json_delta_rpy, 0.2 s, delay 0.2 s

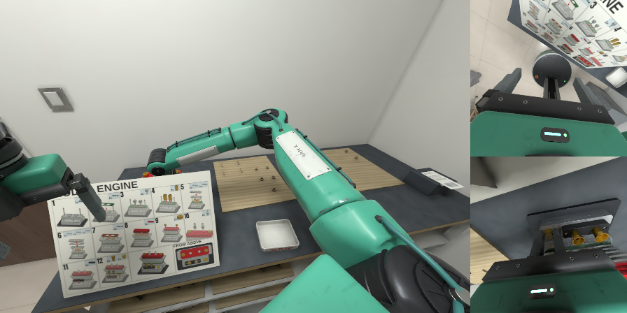R 657 -81 55, 19 -9 -98, 43 90 0, 18. L 411 124 317, 0 0 -100, 0 -100 0, 110. Base. Head -32 33. Camera 131 -47 557, 71 -45 -55, -53 -85 0

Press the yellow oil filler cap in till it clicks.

{"right": {"position": {"x": -0.1, "y": 0.7, "z": 1.7}, "grip": 0.00}}
